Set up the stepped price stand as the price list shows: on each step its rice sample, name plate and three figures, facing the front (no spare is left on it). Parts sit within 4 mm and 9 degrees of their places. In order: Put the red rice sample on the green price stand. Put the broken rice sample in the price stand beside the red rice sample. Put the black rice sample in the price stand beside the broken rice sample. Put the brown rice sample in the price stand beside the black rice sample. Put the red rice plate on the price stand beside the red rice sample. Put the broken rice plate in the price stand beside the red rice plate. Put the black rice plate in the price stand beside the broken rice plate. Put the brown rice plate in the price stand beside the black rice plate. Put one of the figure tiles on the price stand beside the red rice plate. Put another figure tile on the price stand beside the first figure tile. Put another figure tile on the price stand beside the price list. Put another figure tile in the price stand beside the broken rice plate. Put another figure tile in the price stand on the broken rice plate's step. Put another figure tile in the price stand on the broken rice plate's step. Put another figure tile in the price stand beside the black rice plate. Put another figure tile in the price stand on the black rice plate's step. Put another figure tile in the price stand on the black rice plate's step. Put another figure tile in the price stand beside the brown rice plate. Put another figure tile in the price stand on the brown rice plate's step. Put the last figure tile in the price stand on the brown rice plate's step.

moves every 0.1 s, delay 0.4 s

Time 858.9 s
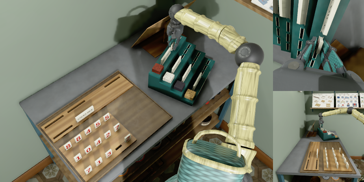C553 R551796560502600500412501548022e618718454

hold
hold
R501498498
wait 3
R501493498
R501486498
R499478496
R496475493
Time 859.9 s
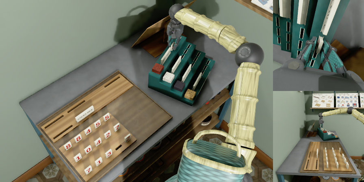C553 R551796560502600500412501548022e618718454

R489480486e475504507
R481489477500501500500e477503507
R474495469500502500500e476499505
R468497463500503500500e473497504
R464497460500503500500e472496503
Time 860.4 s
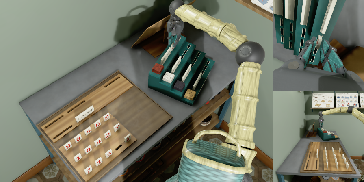C553 R550788559501600500412501548022e618714452

R463497458500503500500e470496503
R464497459500503500500e468496503
R464498459499503500500e467498504
R463498459499503501500e465497504
R463501458500503501500e464498504
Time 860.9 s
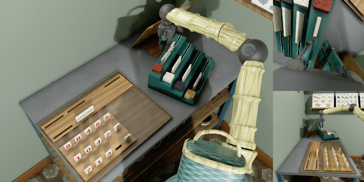C553 R533785540502600501414501552022e616704446

R464503458500503500500e463499505
R464504459499503500500e462500505
R463507460499502501500e460501506
R464509460500502501500e459503506
R465511460500503501500e458504506
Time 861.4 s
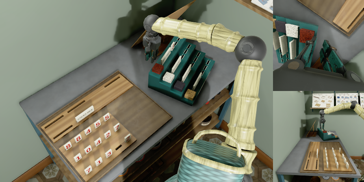C553 R513784518502600501418501557022e608696441

R465512460499503500500e457506506
R464512460499503500500e456507506
R464512460500503501500e455507505
R465511460500503501500e455507504
R464512460500502501500e454508504
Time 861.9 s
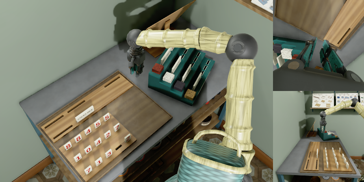C553 R493789497501600501421501561022e595690437

R464512460500502501500e453510503
R465512460500503501500e453511502
R465511460500503501500e452512501
R465511461500502500500e452513501
R466512462500502500500e453515501
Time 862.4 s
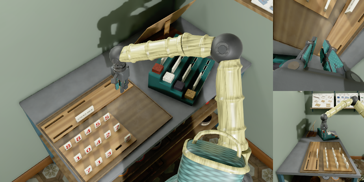C553 R473796476501600501424500565022e578687432

R468511464500503501500
R470510466
R472509468499502501500e460518502
R474509471499502501500e463520504
R475509473500502501500e465519503
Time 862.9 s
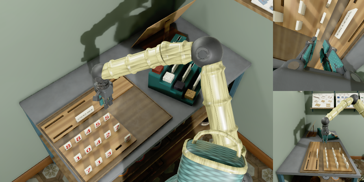C553 R454802455501600501427500568022e558685425

R477507474e466519502
R479507475500502500500e468519502
R481507477e470520503
R483506480
R485505482500501501500
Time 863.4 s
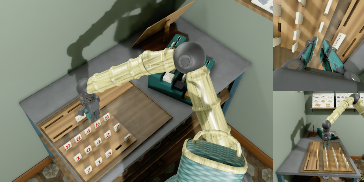C553 R440807441501600500430500571022e546686420

R486505483
R488505485500501500500
R490504487500501500500e480520509
R492504489
R494504492
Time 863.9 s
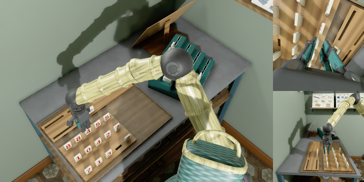C553 R429811429501600500432500573022e534688414

R496504495
R498504498
hold
R501501499
hold
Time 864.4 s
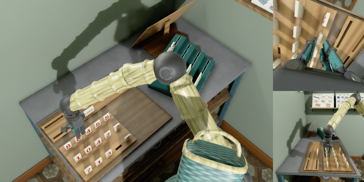C553 R424813424501600500432500574022e529689412

hold
hold
hold
hold
R500505499
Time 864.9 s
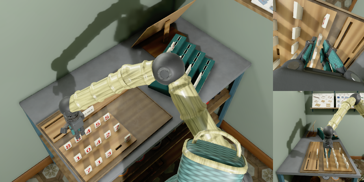C553 R424814423501600500432500574022e529689412

R500512499
R500519499
R500523499e484528518
R501520499
R501514499
hold
R500502498
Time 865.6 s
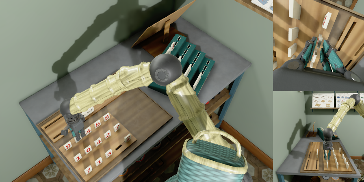C553 R424821423501600500432500573022e526693413

hold
R501501499500500500478
R501500499
hold
hold
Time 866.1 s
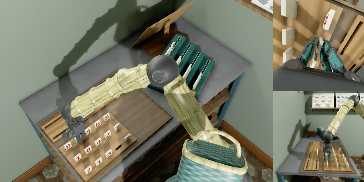C553 R424825424501600500432500574022e524694413

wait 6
R500501499
hold
R500500499
hold
hold
R500494499
R501486499
R503475501
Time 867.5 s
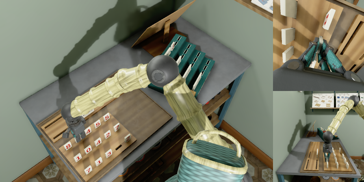C553 R424825424501600500432500574008e524694413

R505467505e509504514
R512467513500499500500e515505519
R520473521e518506523
R528481530500498500500e522508527
R534487536500497500500e524511531
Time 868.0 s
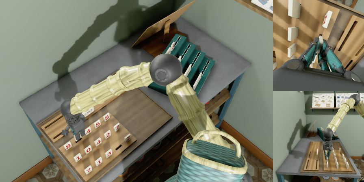C553 R425815425500600501432500574008e529690413

R537491538e525514532
R537491540500498499500e524514531
R536491539500497499500e523515529
R536491538501497500500e523516528
R537491539501497500500e523517527
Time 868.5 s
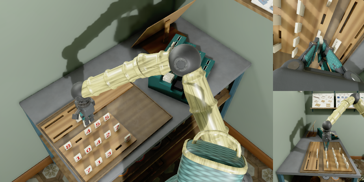C553 R440805442500600500430500571008e548686421

R537490539e521518526
R536491539500498499500e520519526
R536491539500497499500e518520525
R536491539500497500500e517520523
R537490539501498500500e517520523
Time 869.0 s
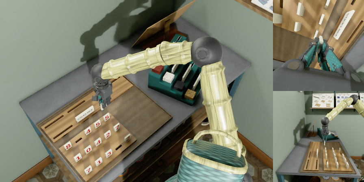C553 R460800463500600500426500568008e568686430

R536490539501498499500e515521522
R536491539500497499500e512522521
R536491539500497500500e510522520
R536490539501498500500e509522520
R537490539501498499500e507523520
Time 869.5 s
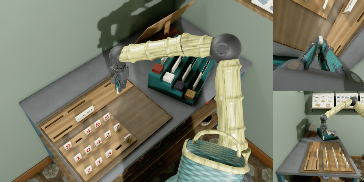C553 R480795485500600500423500564008e586690436

R536491538501497499500e504523520
R536491539e502523520
R537491539500498500500e500523519
R537491539500497500500e498524519
R537491539501497500500e495524520
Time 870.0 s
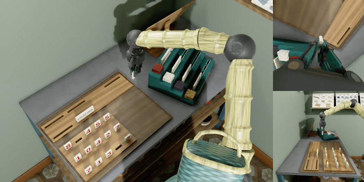C553 R499790507500600500420500560008e601695441

R536491539501498499500e492524520
R536490539501498499500e489525520
R536490538501497500500e486525520
R536491538501497500500e484526521
R537492539501498499500e480528523
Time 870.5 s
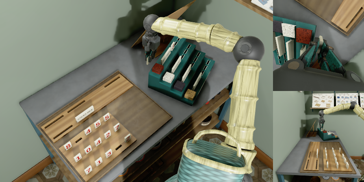C553 R519785529500600500417500556008e612702445

R537494539501498499500
R536496538501498500500
R534497536501498500500
R531498532501498499500
R528501528501498499500e468534525
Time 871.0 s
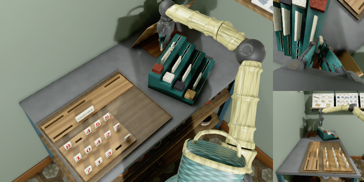C553 R539780551500600499414500552008e615709449

R521509521e469536525
R516516515
R509519508
R504517502
R501512499
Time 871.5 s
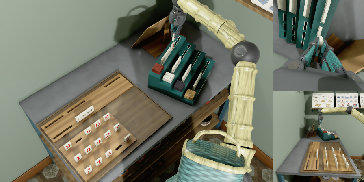C553 R555781568499600499413500549008e613718455

R501508498
R501504498
hold
hold
hold
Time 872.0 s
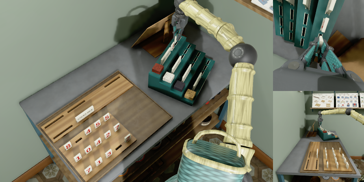C553 R557789571500600500413500549008e614722457

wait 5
R501502497500499499500
R501504497500499498500
R501505498
R501504498
R501504498
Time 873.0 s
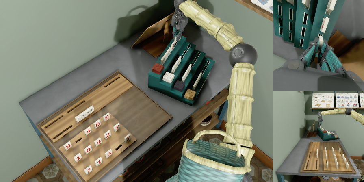C553 R557790571500600500412500548008e614722457

R501503498
R501503498
R501504498
R501505498
R501505498
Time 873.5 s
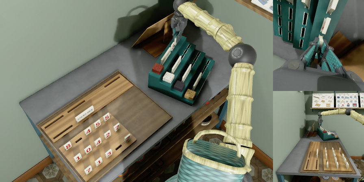C553 R557793571501600500412501548008e613722457

R501504498
R501503498
hold
hold
R501500498500500500514
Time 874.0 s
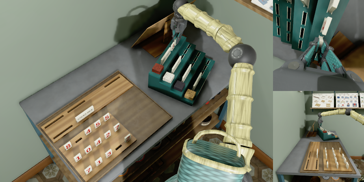C553 R557796571501600500412501548008e613723458

hold
hold
hold
hold
hold
hold
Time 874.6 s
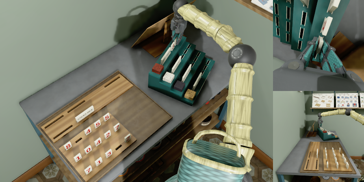C553 R557796571501600500412501548022e613723458

R502492498
R501484498
R499477495e472512510
R496475492e474510509
R491480484500501499500e477505505
R483487474500502500500
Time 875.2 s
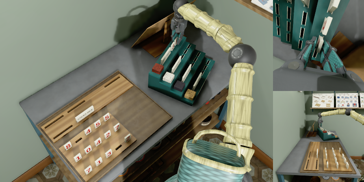C553 R557793571501600500412501548022e613722457

R475492464500502500500
R471493458500503500500
R469495455500503500500e483494499
R469495454500503500500e482495500
R469496454e479494501
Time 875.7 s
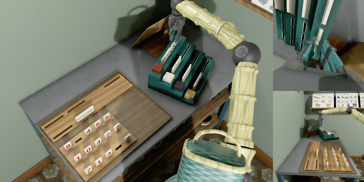C553 R549785560501600500413501549022e616714452

R468495454499502500500e476494501
R467495453499503501500e474494501
R467496454499503501500e473494501
R468499454499503500500e471495503
R468503455500503500500e469496504
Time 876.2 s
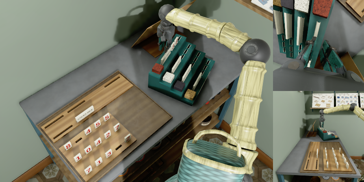C553 R532782536502600501415501553022e618704445

R468507455500503500500e468498504
R469509455499503501500e467499505
R469511455499502501500e465499505
R468512455499502501500e463500505
R468512455500503500500e462501506
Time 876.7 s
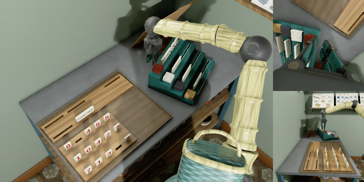C553 R516783515502600501418501558022e615696440

R469511455500503500500e461501506
R469512455499503501500e459501505
R468512455499502501500e458502504
R468512455500502501500e457503504
R469512455500503501500e456504503
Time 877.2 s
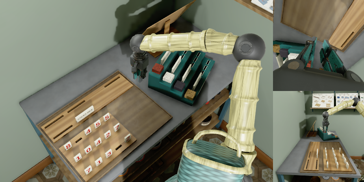C553 R497790488502600501422501562022e602688434

R469512456e455505503
R469511456499502500500e454506502
R469512456499503500500e454507501
R469512456500503501500e454508501
R470511458500502501500e456509501
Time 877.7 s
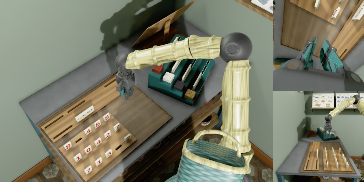C553 R480796465501600501424500566022e586682429

R472510460500502501500e457510500
R474510462500502501500e458511500
R475509464500502501500e460512500
R477509466499502501500e462514501
R478509468499502500500e464515502
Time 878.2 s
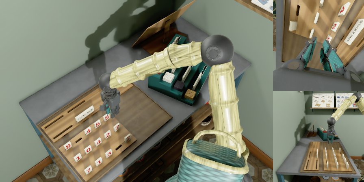C553 R463803442501600501428500569022e567679421

R480508471500502500500e466515503
R481507472e468515503
R483507475500501501500e471515503
R485506477500502501500e473515504
R486505480
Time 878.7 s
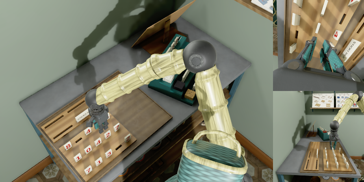C553 R451808425501600501430501572022e552679414

R488505482
R489505484
R491503486500501500500
R493503488
R495504490
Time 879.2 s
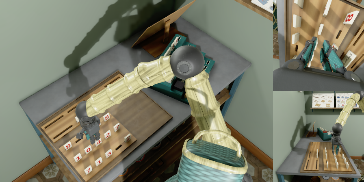C553 R443811414501600501432500573022e543679409

R497505494
R499505497
hold
hold
hold
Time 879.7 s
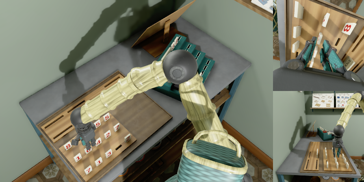C553 R438813408501600501433500574022e536680404

hold
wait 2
R500506499e491519520
R499512499e488522521
R499519500499500501500e484523519
R500523499e482523518
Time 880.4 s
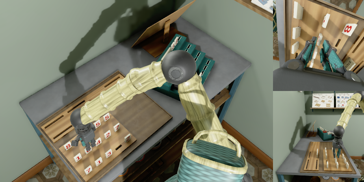C553 R438814408501600501433500574022e536680404

R501520498e482522517
R500514499e485520516
R500507499e489518515
Re492516515
hold
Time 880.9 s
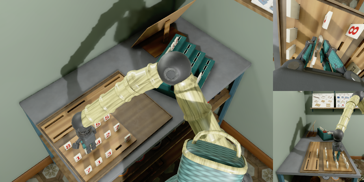C553 R438823408500600500433501574022e532684407

R500500499500499500478
hold
hold
hold
hold
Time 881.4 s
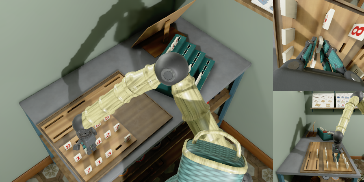C553 R438825408500600500432501573019e531685407

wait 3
R500493498
R501485499
R503474502e508505514
R505467506e514503516
R511467514e519503520
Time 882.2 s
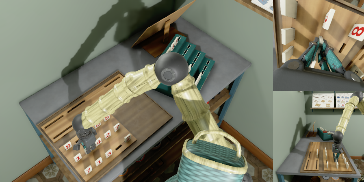C553 R438825408501600500432501573008e531684407

R518473523500499500500e522505525
R525480533e525509531
R530486541500498500500e527512535
R532489543500497499500e527514535
R532490543501497499500e526516533
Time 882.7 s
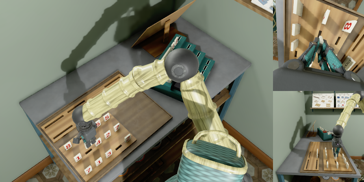C553 R441810413500600500432500573008e544679409

R532490543501498499500e525516531
R532490543501498500500e524517530
R533490543501498500500e524517529
R532490543500498500500e522519528
R532489543500498499500e520519527
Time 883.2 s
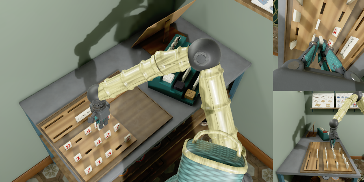C553 R458803435500600500429500570008e565679420

R532489543501497499500e518520526
R532489543e517521524
R532489543501498500500e515522523
R531489544501498500500e513522523
R532489543500497500500e510522523
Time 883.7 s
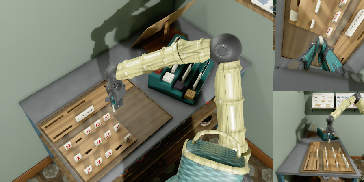C553 R475797459500600499426500567008e585682429

R532489543500497499500e508522522
R532490543501498499500e505522521
R531490543501498500500e503522521
R531489543501498500500e501522521
R532489543501498499500e499523521
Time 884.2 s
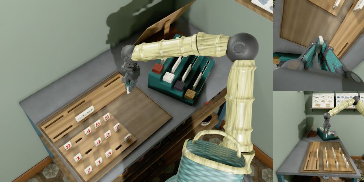C553 R493791484499600499423500563008e602688434

R532490543501498499500e496524521
R532491544501498500500
R533491543500498500500
R532492543501497500500e487524522
R532493543501497499500e485526524
